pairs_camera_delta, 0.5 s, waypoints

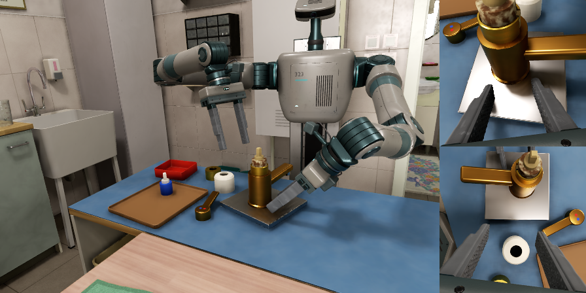R 41 -12 860, 23 97 4, -82 22 -53, 71. L 150 140 765, -53 61 59, 56 -28 78, 57. Base. Camera 400, -6 -95 -30

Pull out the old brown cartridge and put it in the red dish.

R: position x=+52 y=+8 z=-101 rotation rx=-9.2 ry=+30.0 rz=+5.2 | L: position x=+0 y=+23 z=+7 rotation rx=-1.0 ry=+0.4 rz=-1.2 grip=+1 | base forward=+0 left=+0 turn_left=+0.0
